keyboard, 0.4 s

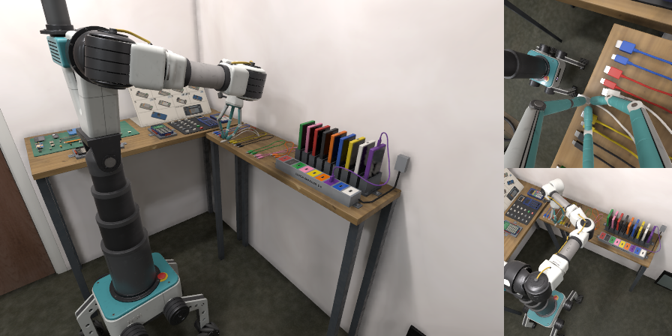R -118 485 1221, -27 95 -16, 81 31 50, 9, tips 0 -11 200, 9 6 200, -9 6 199. Base. Camera 1358, 0 47 88, 100 0 0

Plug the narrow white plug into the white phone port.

> f9 w2 q4
